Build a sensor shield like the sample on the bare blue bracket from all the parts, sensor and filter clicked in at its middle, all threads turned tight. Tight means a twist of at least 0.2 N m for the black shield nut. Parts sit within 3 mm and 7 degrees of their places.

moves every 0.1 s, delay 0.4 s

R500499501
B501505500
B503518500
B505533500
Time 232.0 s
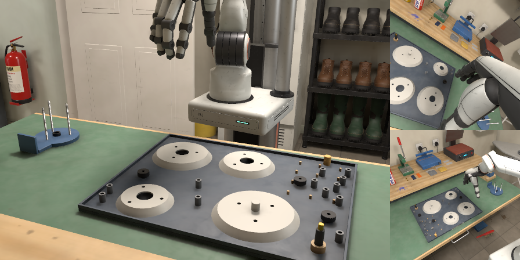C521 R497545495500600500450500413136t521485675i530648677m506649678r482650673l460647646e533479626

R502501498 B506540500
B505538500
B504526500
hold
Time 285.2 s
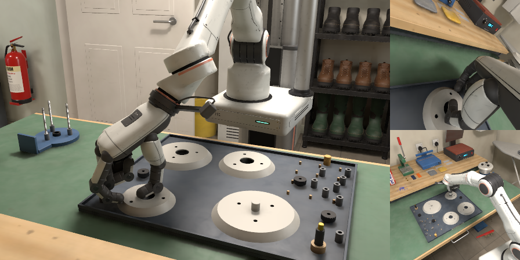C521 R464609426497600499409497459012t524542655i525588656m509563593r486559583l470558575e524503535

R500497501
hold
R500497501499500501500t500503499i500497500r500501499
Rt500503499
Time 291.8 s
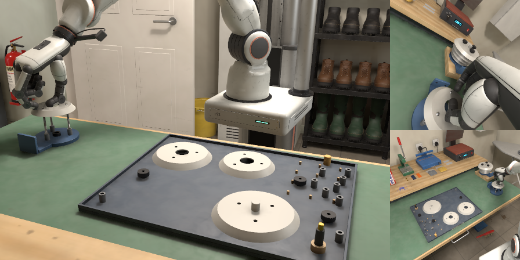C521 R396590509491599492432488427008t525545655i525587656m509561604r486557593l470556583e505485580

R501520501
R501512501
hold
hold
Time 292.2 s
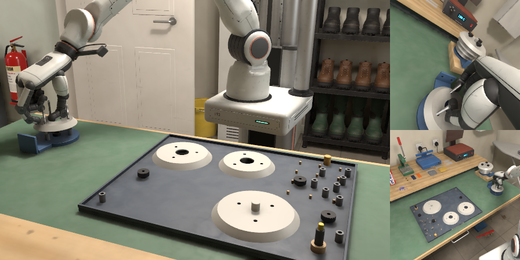C521 R396602509491599492432488427008t525545655i525587656m509561604r486557593l470556583e500488578

hold
hold
Rm500500501l500500501
Ri500501500r500500501
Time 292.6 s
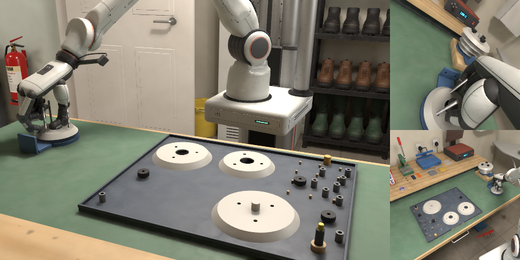C521 R396605509491599492432488427008t525545655i525587656m509561604r486557593l470556583e499489578

R501498500t500500499m500501502
R501496500
R501486501i500501501
R501474501
R501460501i499501501
R502452500
R503447498
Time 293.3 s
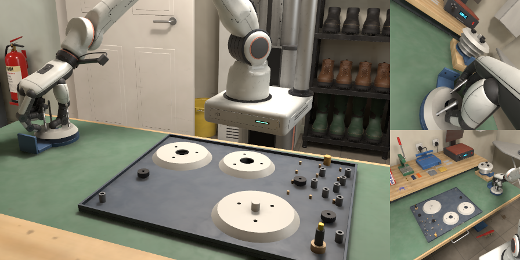C521 R396603509491599492432488427009t525544655i525588656m509562605r486557593l470556584e500488578

R506451494501501499500
R515469479501502498500t500501500i500499500
R525491464501502498500t499502500
R530507457502502498500
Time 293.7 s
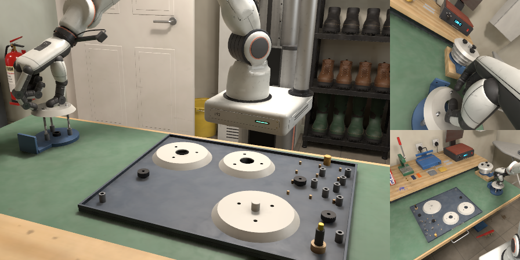C521 R396584508491599491432487428010t525544655i525590657m509562605r486557593l470556584e507483581

R530513458502502499500
R530515457501503499500i500498499
R529515458500503499500
R529514458500502499500
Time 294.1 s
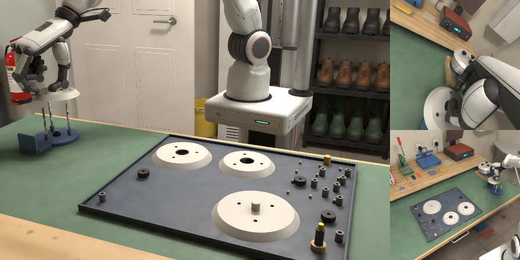C521 R405578496493600494430491430010t524545655i525590657m509562605r486557593l470556584e512482578

R530515458501502498500t501501499
R530515458501503498500i500498499
R529515459500503499500
R529514459500503499500
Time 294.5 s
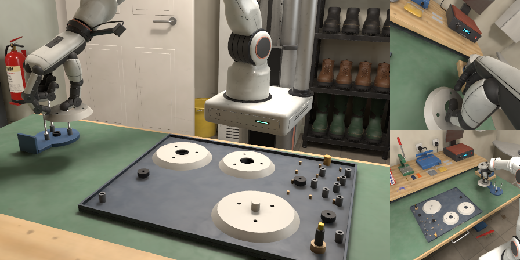C521 R417585477495600496427493432009t524545655i525589657m509562605r486557593l470556584e513484570

R529514458501503498500t500502499
R529515459501503499500
R529515460500502499500
R528515460500502499500
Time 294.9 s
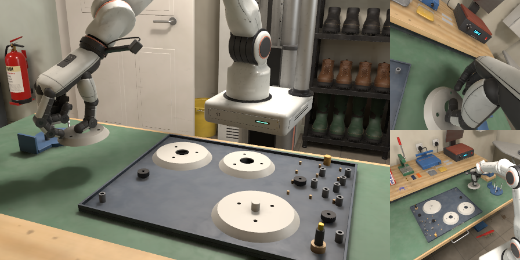C521 R430592459497600498423496436010t524544655i525589656m509562605r486557593l470556584e513488560

R526514463501503499500
R522511470500502499500
R515507479499501499500
R508503489t500502498
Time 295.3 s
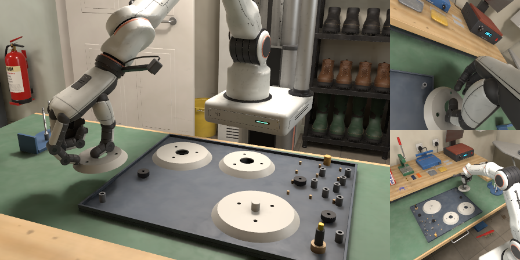C521 R442599441499600500421499439010t524544655i525589656m509562605r486557593l470556584e515495548

hold
hold
R499498502500500500500t501503499i500498500
hold
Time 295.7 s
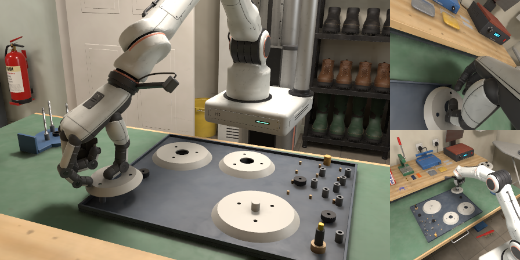C521 R449603431501600501419501441010t524544655i525589656m509562605r486557593l470556584e516501541

hold
hold
Rt500503498
hold
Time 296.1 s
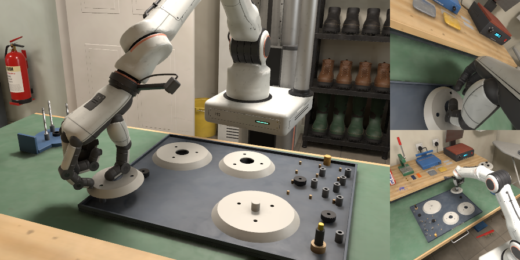C521 R449603431500600501419501441010t525544655i525589657m509562605r486557593l470556584e516501541

R499498501
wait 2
Rt500504498
hold
R501493501
R501481501
R497469505
R492463512499499501500
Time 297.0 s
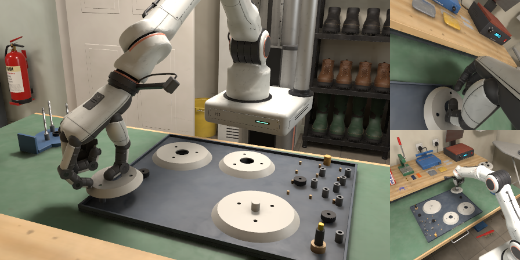C521 R449603431500600501419501441009t524544655i525589657m509562605r486557593l470556584e516501541

R485469523499498501500
R477482534499497501500
R471492542499497501500
R470496543499497501500
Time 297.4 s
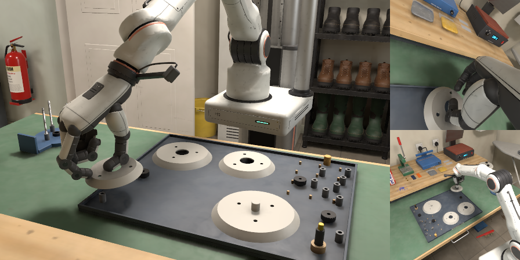C521 R448594432500600500419500441009t524544655i525589657m509562605r486557593l470556584e517497545

R471495542499496502500
R471496543499496502500
R471495544499497502500
R471495543499497501500
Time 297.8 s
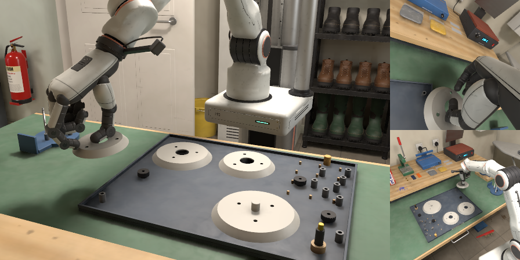C521 R438587446498600498422497437009t524544655i525589657m509562605r486557593l470556584e515489556

R470495543499497501500i500497499
R470496542499497502500t500505498
R471496542499497502500
R473495541499497502500
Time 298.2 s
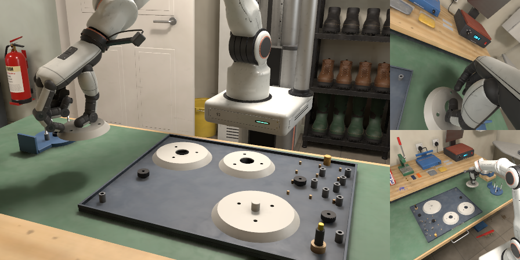C521 R425585464495600496426493433009t524544655i525589657m509562605r486557593l470556584e514485566

R476496536500497502500
R482497528500497501500
R489498517
R496498508
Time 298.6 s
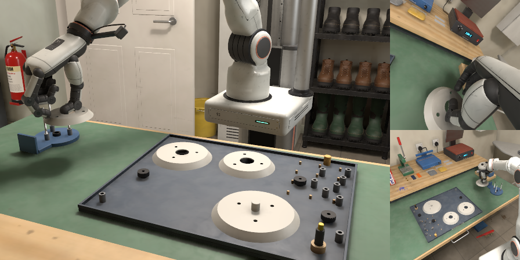C521 R412583482493600493430490430009t524545655i525589657m509562605r486557593l470556584e512483574

R500499502t501504498
hold
hold
hold
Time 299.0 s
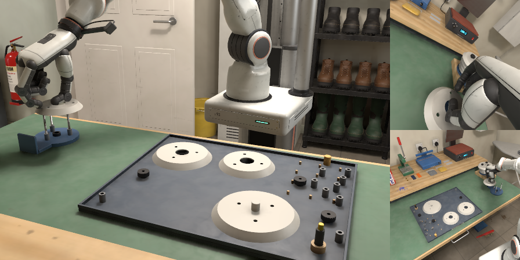C521 R405582492492599492432489427009t524545655i525589657m509562605r486557593l470556584e510483577

hold
R502499500
hold
Ri500497498
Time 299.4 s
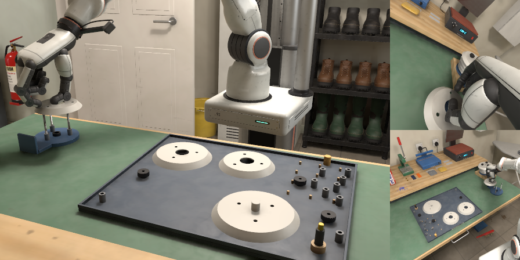C521 R405583492492599493432489427009t524545655i525589657m509562605r486557593l470556584e510483576

Rt501505497
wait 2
R495499511
R489500522t500503498i500499501
R483500532
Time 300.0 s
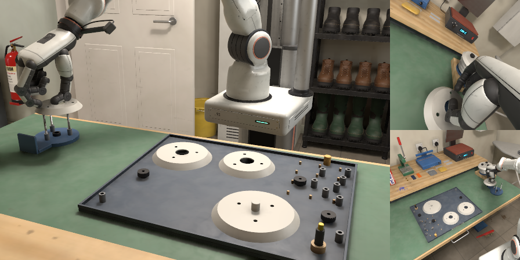C521 R405583492492599493432489427008t525545655i525588655m509562605r486557593l470556584e510483576

R481502536i499500502
R485507528t500502498i499501502
R491510517
R497507508i499502502
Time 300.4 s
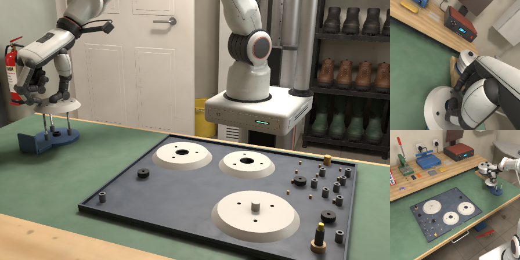C521 R402583498492599493432489427007t525546654i525586655m509562605r486557593l470556584e509483579

R500502503i499503502
hold
Rt499502498i499503502
Ri499503502
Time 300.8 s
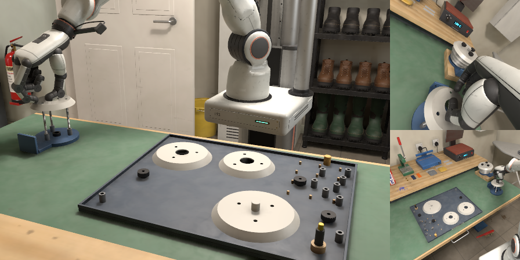C521 R396586508492599493432489427007t525546655i525586655m509562605r486557593l470556584e506484581

hold
R501499501499501501500t500502498i499503502
Ri500503502
R502501501t501502498
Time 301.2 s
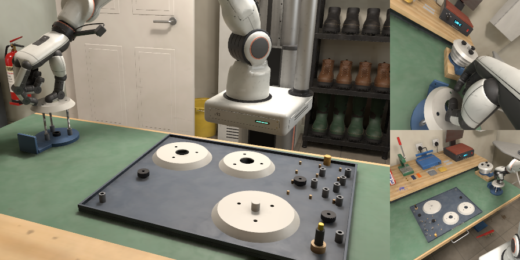C521 R396587508492599493432489427008t524545655i525587656m509562605r486557593l470556584e506484581

R501502501
R501503501i499499500
R500503501i499498499
R501503501i499497499
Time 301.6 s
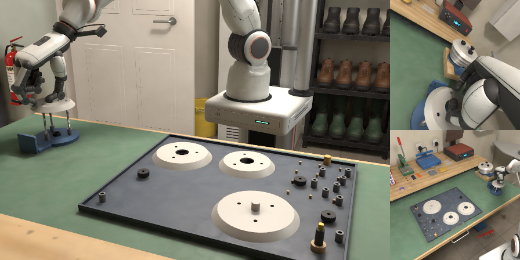C521 R396587509491599492432488428010t524545654i525591658m509562606r486557593l470556584e506484581

R501503501t501501499i500497498
Ri500496498
Ri500496498
Rt500502500i500496498
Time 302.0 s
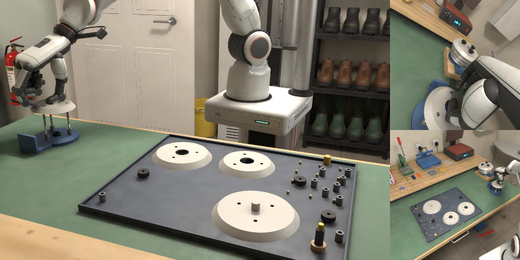C521 R396588509491599492432488428010t524545654i524592658m509562606r486557593l470556584e506484581

Ri500496498
R502501501i500495498
R501510501i501497499m500500499
R501519501t500503498i501496498m500500496r500500496l500500497
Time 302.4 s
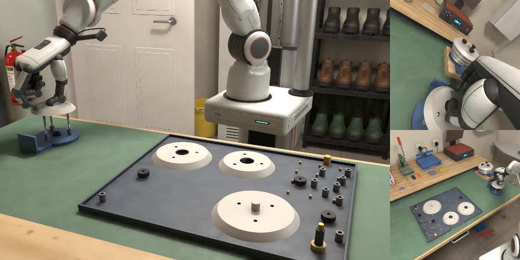C521 R396589509491599492432488428010t525545654i524591657m509562606r486557593l470556584e505484581

R501525501i501497499m500499495l501500496
R501525501t500502499i500497499m500500495r500500496
R501525501m500500495r500500496l501501496
R501521501m500500496r500500496
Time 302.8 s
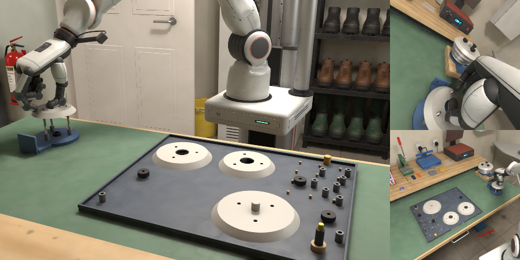C521 R396594509491599492432488428009t525545655i525589657m509562604r486557593l470556584e504485580

R501512501m500500496r500501496l500501497
Ri500498500m500501497r499501497l500501498
Ri500499500r499502498
Rt500501499m500500501r499501500
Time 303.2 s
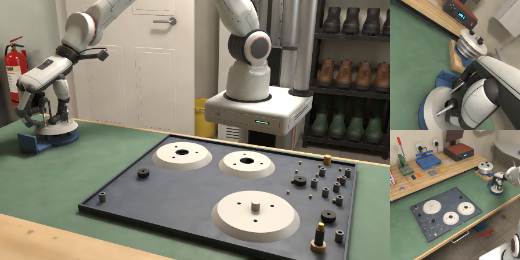C521 R396604509491599492432488428009t525545655i525589656m509562597r486557587l470557578e500488578

Rl500500501
Ri500499500m500500501
Rt500499500i500501500m500500499r500499500l501500500
Rt500498500i500502500l501500499
Rt500497500i500503500m500500499
Rt500497500i500503500
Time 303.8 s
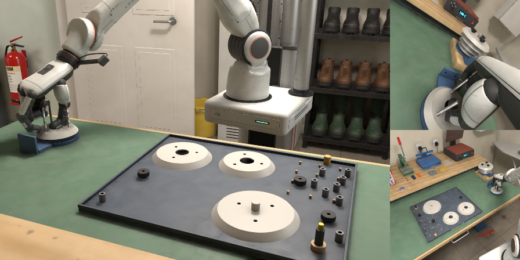C521 R396605509491599492432488428009t525545655i525589657m509562596r486559585l469558577e499488578

Rt500497500m500500502r500500502l500499502
Rm500499506r500500503l501498504
Rm500499508r500498504l501498506
Rm500500507r500498504l501499505
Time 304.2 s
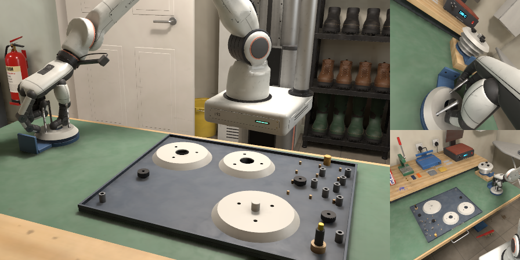C521 R396605509491599492432488428013t525542655i525592657m509562595r486558585l469558576e499488578

Rm500500504r500500503
R501498500m500500503r500500503l500500502
R501497500l500500502
R501492501r500500503
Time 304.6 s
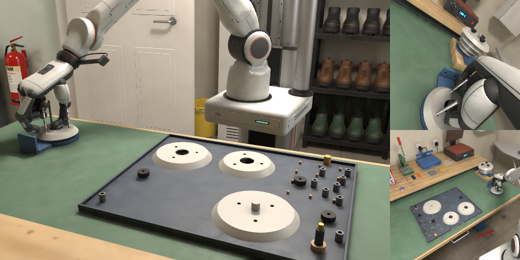C521 R396605509491599492432488428015t525540655i525593657m509561603r486556589l470555582e499488578

R501489501r500501502
R501491501
hold
R501499501
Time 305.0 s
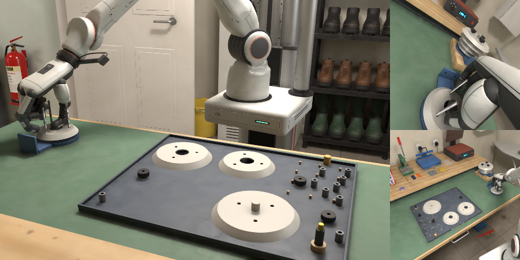C521 R396604509491599492432488428015t525540655i525593657m509561605r486556592l469555585e500488578

hold
R501497501t500503500i500497500
R501487500t500501499i500498499
R501473500t500503499i500496499m500501497r500501497l501500497
R501460500t500503500i500497500m500501500r499500500l501500500
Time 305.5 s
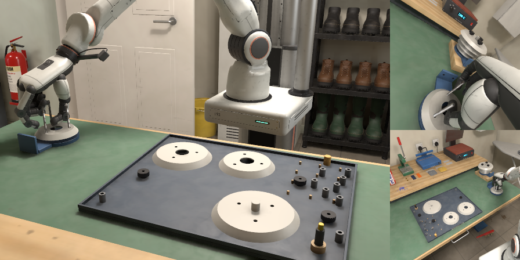C521 R396602509491599492432488428015t525540655i525593657m509561605r486557594l469555585e501487578

R504454496t500501500i500498500m500501500r500500499l500500499
R514465482500501499500m500500502r500500502l500500501
R524482467501502498500i500499500r500500501
R528499459502502498500t500502499i501497499m500500498r500500498l501500498
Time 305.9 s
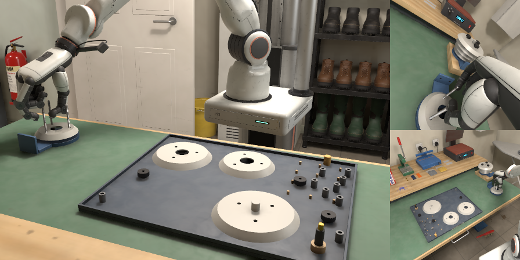C521 R396592509491599492432488428011t525543654i525590656m509562603r486557592l470556583e505485580

R529508457501502499500t500501500i500499500m500500501r500500501l501500500
R530512457501503499500t500503500i500497499m500500499r500500498l500500499
R530512457501503499500t500500501i500501501m500500502r500500502l500500502
R529511458501503498500
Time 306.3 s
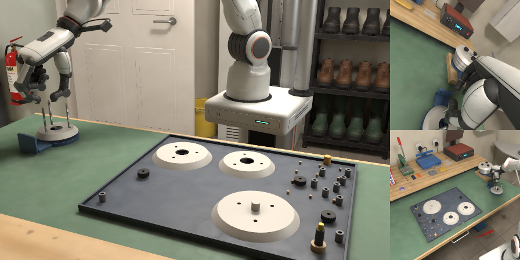C521 R404583497492599493430490430010t525544654i525589656m509562605r486557593l470556584e510483578

R530511457i500501501
R530511458500502499500
R531511457500503499500
R529512458501503498500
